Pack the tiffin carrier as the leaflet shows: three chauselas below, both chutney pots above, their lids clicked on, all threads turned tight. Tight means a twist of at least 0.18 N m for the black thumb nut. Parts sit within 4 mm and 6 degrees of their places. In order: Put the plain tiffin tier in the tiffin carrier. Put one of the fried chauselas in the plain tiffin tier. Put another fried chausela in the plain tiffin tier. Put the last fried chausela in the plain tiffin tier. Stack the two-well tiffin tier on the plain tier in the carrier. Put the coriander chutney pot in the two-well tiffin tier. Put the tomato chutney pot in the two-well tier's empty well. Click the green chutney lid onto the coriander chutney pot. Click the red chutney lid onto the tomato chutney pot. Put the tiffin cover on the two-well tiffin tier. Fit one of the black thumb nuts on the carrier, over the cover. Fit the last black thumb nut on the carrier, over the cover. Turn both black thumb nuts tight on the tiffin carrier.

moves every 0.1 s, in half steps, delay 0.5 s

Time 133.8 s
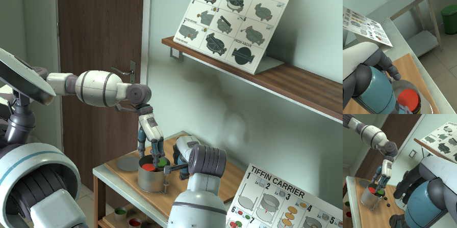C528 R525711569494591542488458590033t522531653i534584654m509585654e514755450 L497766663496600494434502576062t521492656i525388657m507431634e376717716

Le499492502
Le498474503
Le499456504
Le500452503
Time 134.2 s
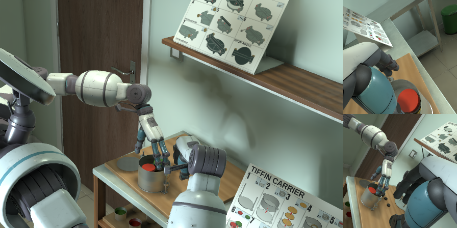C528 R525711569494591542488458590033t522531653i534584654m509585654e514755450 L497766663496600494434502576119t522514652i529370653m506371655e376717716

L500500500e500454503
Le502452501
Le503452500
Le503452500
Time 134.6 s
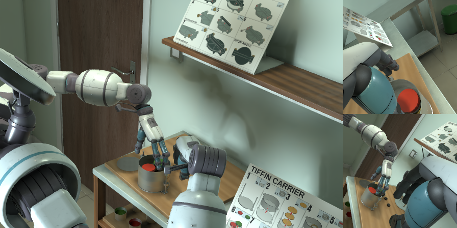C528 R525711569494591542488458590033t522531653i534584654m509585654e514756450 L497766663496600494435502576119t522514652i530370653m506370654e376715717

Le504452498
Le504458498
hold
L498504499500500500500
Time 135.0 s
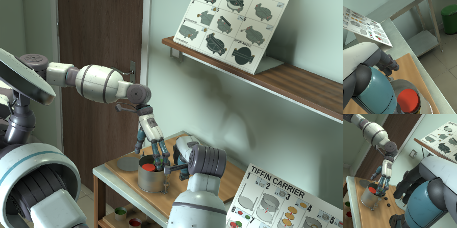C528 R525711569494591542488458590033t522531653i534584654m509585654e514756450 L497766663496600494434502575119t522514652i530370653m506370654e377704717

hold
hold
hold
L504488501500492497500t500495501i500501500m500501500e493488500
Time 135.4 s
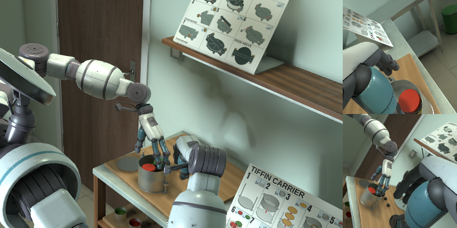C528 R525711569494591542488458590033t522531653i534584654m509585654e514755450 L497766663496600494434502575119t522514652i530370653m506370654e378694717

L508476506501482496500t500491501i500504501m500505500e486478500
L522476518500474493500t500489501i500507501m500508500e486480500
L535484530500470490500t499489500i500509500m500510500e491482499
L545492537501466488500t499490500i500510500m500511500
